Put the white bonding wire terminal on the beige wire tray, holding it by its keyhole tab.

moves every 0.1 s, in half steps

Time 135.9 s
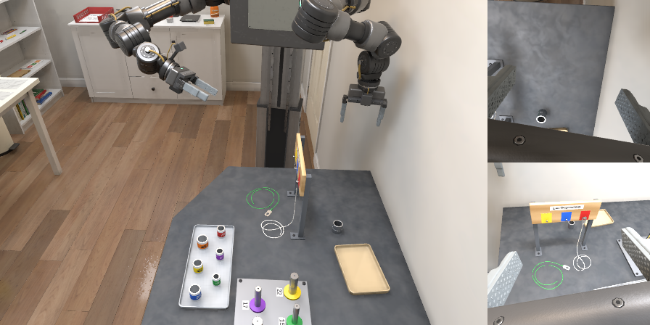C537 R476616492587542474486470406110e388589567 L600653517500600500598500478110e548562498

L500500500500500500495
L502498501503502499500
L504494502508506498483e493486505
L507488504514510494500e489458508
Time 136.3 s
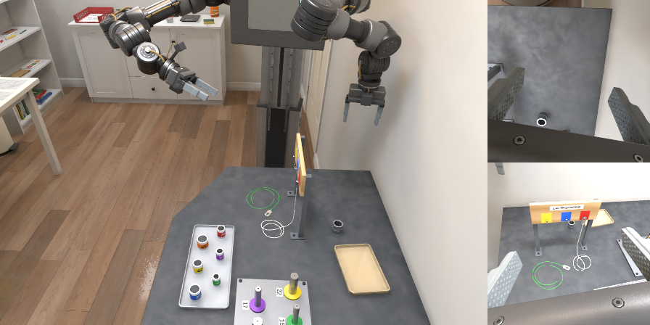C537 R476616492587542474486470406110e388590567 L601652517501600504597500476093e547561499

L509482505521514491487e487430511
L512476504526518489500e493416512
L515474506530522487487e496424516
L516472504531522485500e495432518
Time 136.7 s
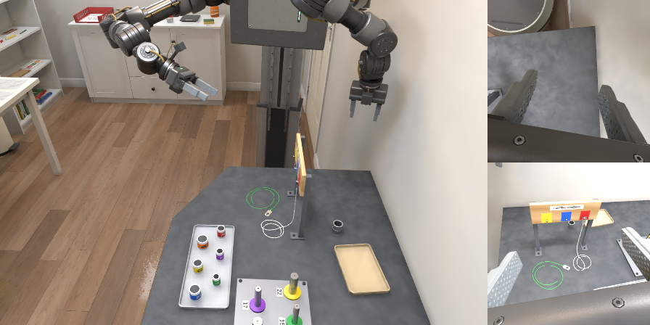C537 R476616492587542474486470406110e388589567 L603647519511597521593498463067e546546501

L516474504530522487488e494446515
L514474503530520487500e495460513
L514474503529518488495e494472511
L512478502524516490500e495480509
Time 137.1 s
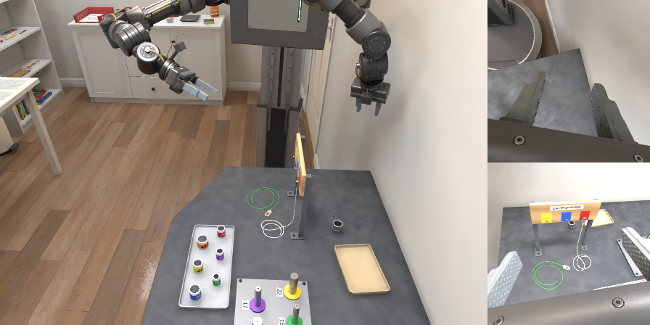C537 R476616492587542474486470406110e388589567 L606642519523590538587499450050e545537504

L511484501515512492500e499486506
L506490501509506496500e498492504
Le497496501
hold
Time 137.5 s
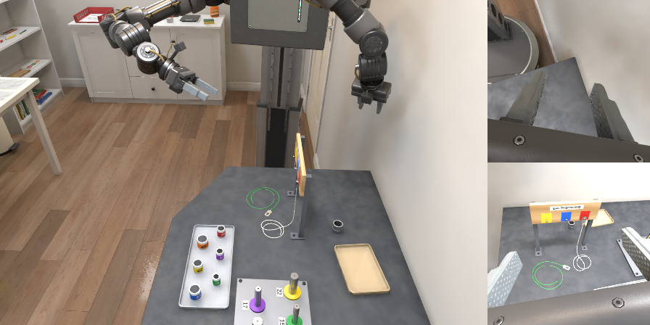C537 R476616492587542474486470406110e388589567 L607640519527587542585500447050e545535504

hold
hold
Le503496499
Le518478496
Le536462492
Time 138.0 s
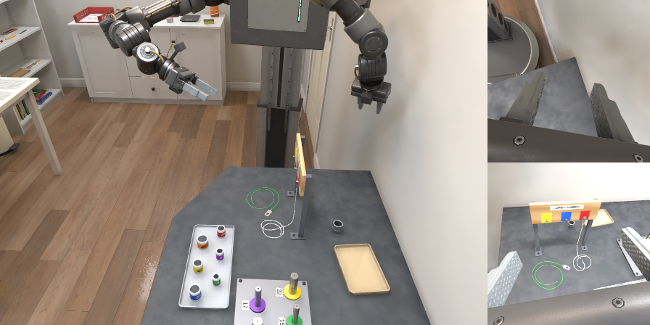C537 R476616492587542474486470406110e388589567 L607640519526587542585500447050e547534504

L502500501e544458490
Le533470493
hold
L500500500501502498500
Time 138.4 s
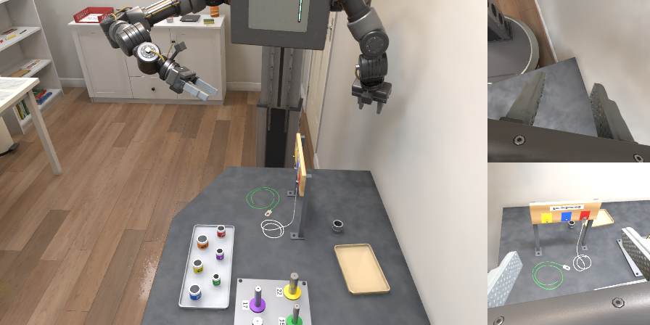C537 R476616492587542474486470406110e388589567 L607640519526587542585500447050e553527503

hold
hold
hold
hold
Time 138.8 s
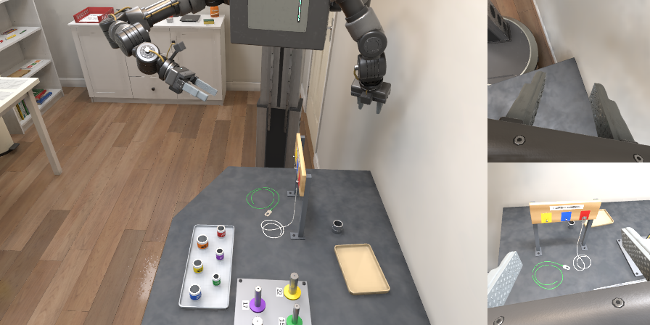C537 R476616492587542474486470406110e388589567 L607640519527586542584500446050e552528503

B500500497
B500500490
B501500481
B502500472
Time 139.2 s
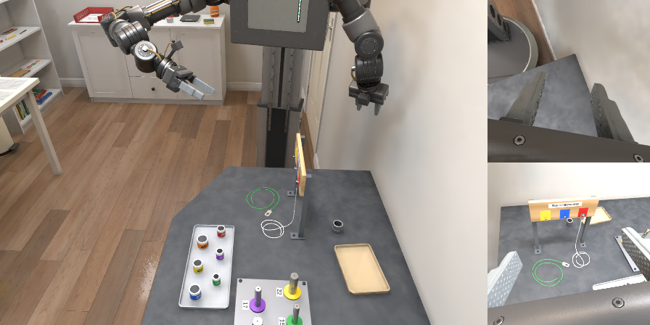C537 R472616494586542471483470406110e387589571 L604640516529587541582500443050e549528502

R496500503 L496498500 B502500463
B502500454
L497500501 B503500447
R498498504 B503500441
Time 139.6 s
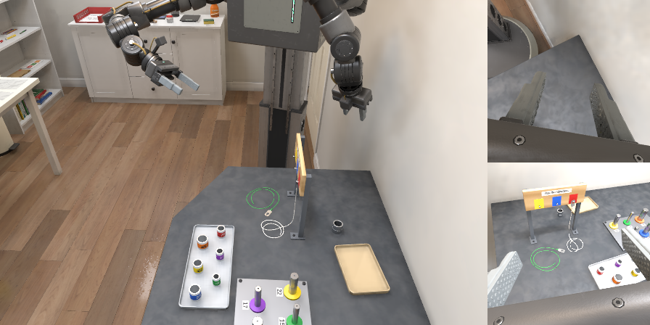C537 R456616503581542459470470409110e382589589 L589640507534587537573500432050e535528501

B503500435
B504500429
R499500502 L499498502 B504500423
L497498501 B504500421
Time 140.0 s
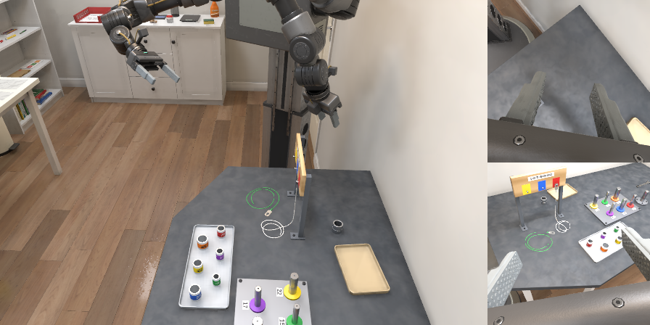C537 R434616521571542443452470418110e380589620 L565640496541586529557500418050e512528502

B504500417
B505500416
B505500416
B505500415
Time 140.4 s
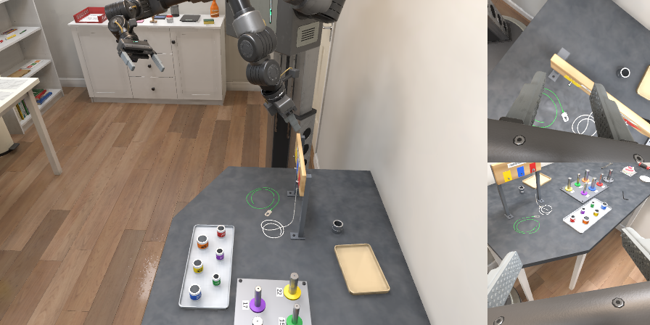C537 R414616547555542427433470432110e387589656 L535640491547586518536500407050e485528509

B504500417
B504500418
B504500423
B504500426
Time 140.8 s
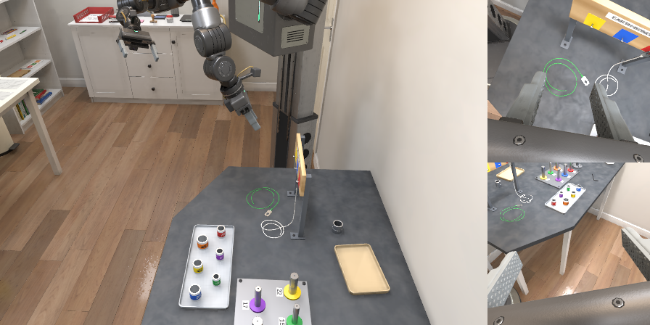C537 R402616576536542417419470450110e401589688 L507640493550586506513500401050e462528522

B504500432
B503500437
B503500443
L503500499 B503500452
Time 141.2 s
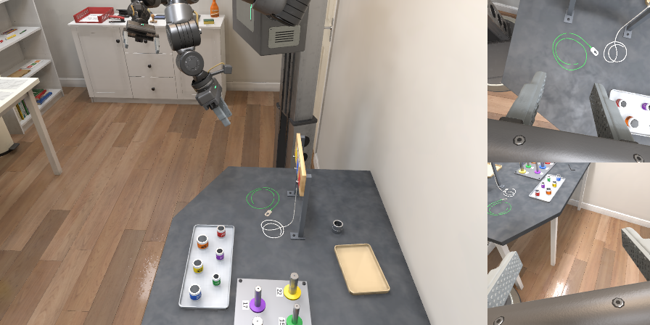C537 R397616599521542412411470465110e417589711 L486640499550586497495500400050e446528537

R502500496 B503500460
R500500496 B502500469
B501500478
L502502496 B500500487
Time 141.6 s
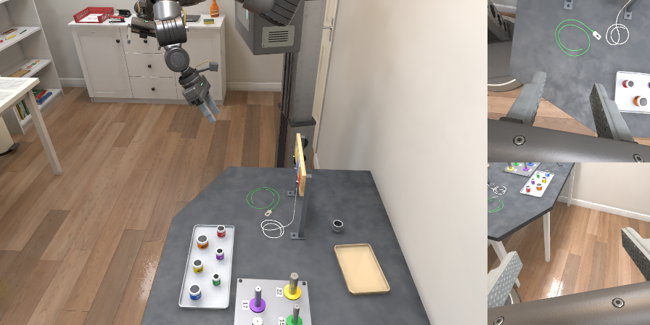C537 R396616610513542410409470473110e427589721 L476640503550586493487500401050e439528545

R502498496 L504500497
L504500497
hold
hold
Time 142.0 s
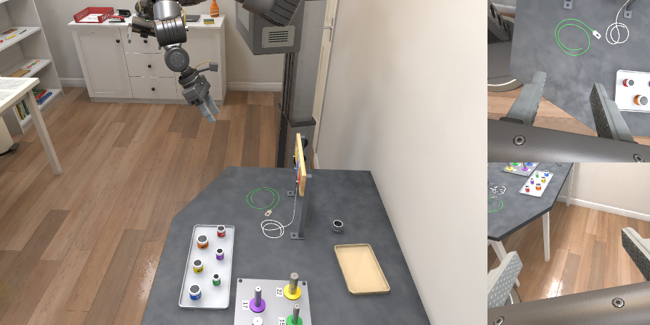C537 R397616610513542410409470473110e428589722 L477640502550587493486500401050e438528545

hold
hold
hold
hold
L500502500
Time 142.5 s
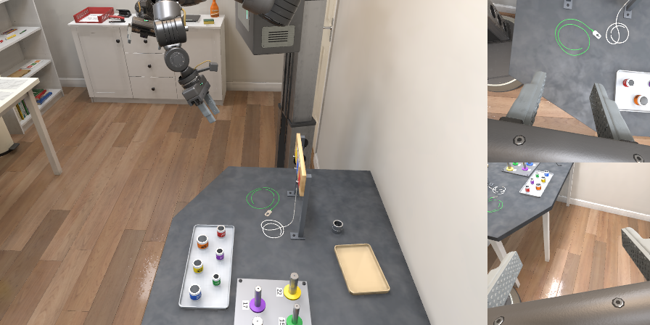C537 R397616610513542410409470473110e428589721 L476640502550586493486500401050e439528545

R500510500e500510500 L500510500e500510500
R500522500e500522500 L500522500e500522500
R500538500e500536500 L500536500e500536500
R500548500e500546500 L500548500e498548499
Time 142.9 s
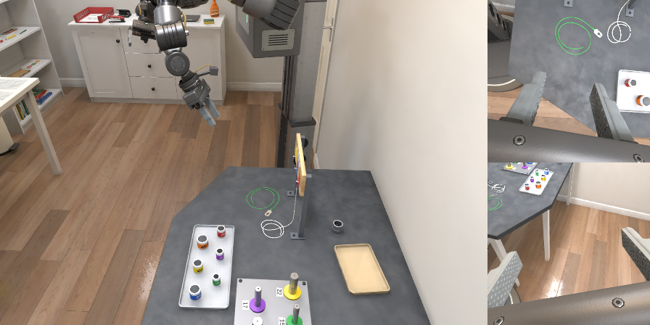C537 R397620610513542410409470473110e428593721 L476645502550587493486500401050e438532545

R500556500e501552498 L500556500e496554498
R500550500e500548500 L500550500e498550499
R500546500e500546500 L500546500e500546500
R500544500e500544500 L501544498e500544500
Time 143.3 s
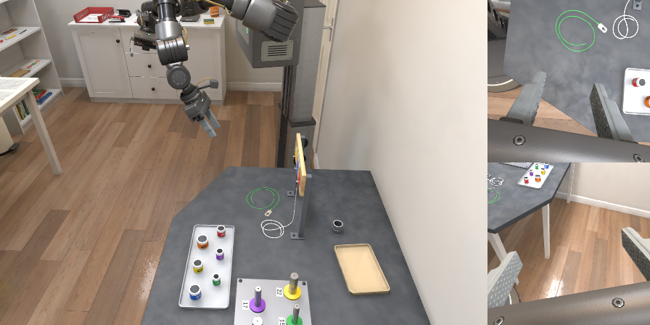C537 R396631610513542410409470473110e428603721 L476655502550586493486500401050e438543545

R500542500e500544500 L500544500e500544500
R500544500e500544500 L500544500e500544500
R501544498e500544500 L500544500e500544500
R501544498e500544500 L500544500e500544500
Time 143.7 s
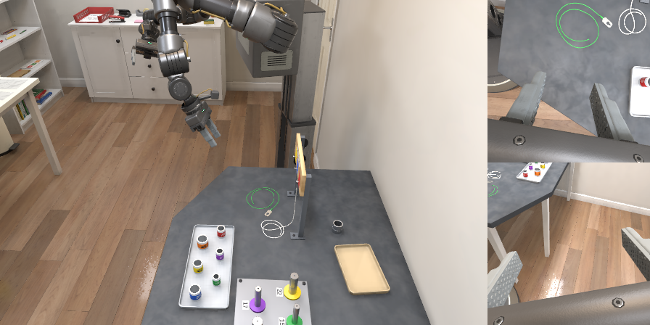C537 R397640610513542410409470473110e428613721 L476664502550586493486500401050e438552545

R500542500e500544500 L500544500e500544500
R500542500e500544500 L500542500e500544500
R500538500e500540500 L500538500e502538501
R500530500e499536502 L500528500e505530503
